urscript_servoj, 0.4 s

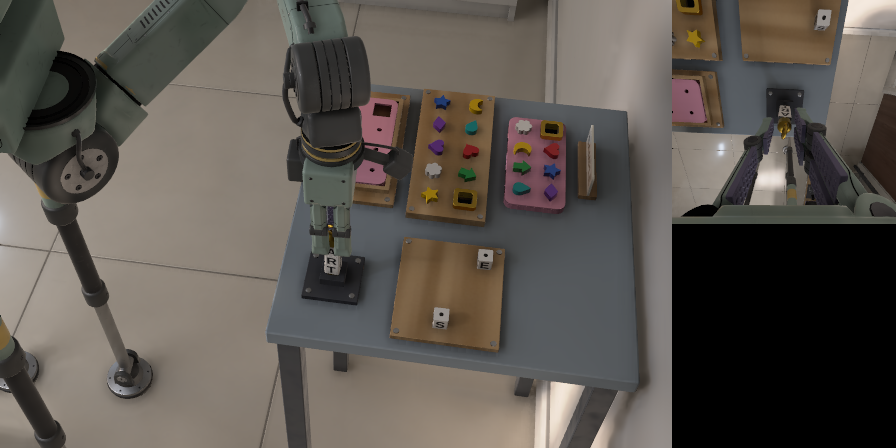R joints -49 115 64 113 -124 -101 107, 589 -106 921, 0 0 -100, -1 -100 0, 26. Torso joints 490. Camera 670 -766 1781, -7 61 -79, 99 11 -1
servoj([-0.8532, 2.0113, 1.1212, 1.9693, -2.1566, -1.7702, 1.8717])
rq_move(199)
set_torso([0.490])

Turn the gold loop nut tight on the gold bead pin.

servoj([-0.8606, 2.0207, 1.1282, 1.9692, -2.1645, -1.7561, 0.9809])
